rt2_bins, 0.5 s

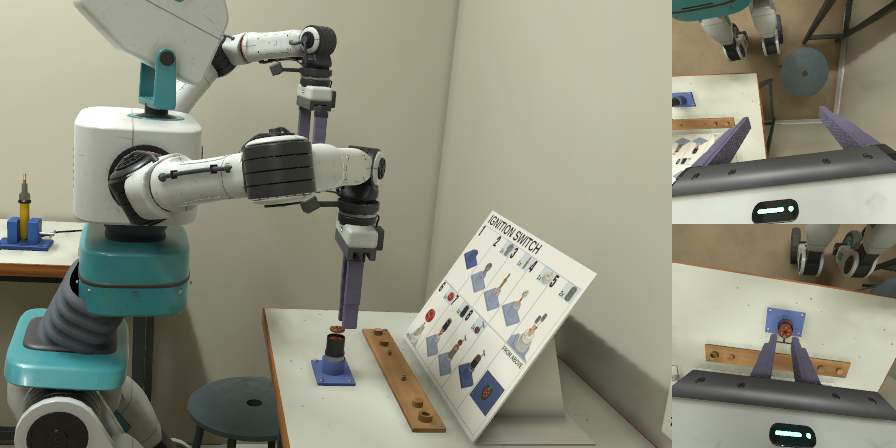R 386 -260 103, 0 0 -100, 11 99 0, 27. L 403 180 297, 0 0 -100, 0 100 0, 128. Base. Camera 14 -1449 540, 27 94 -22, 96 -25 8

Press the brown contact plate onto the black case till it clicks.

0 128 128 123 128 131 128 209 128 128 128 128 128 128 0 128 128 128
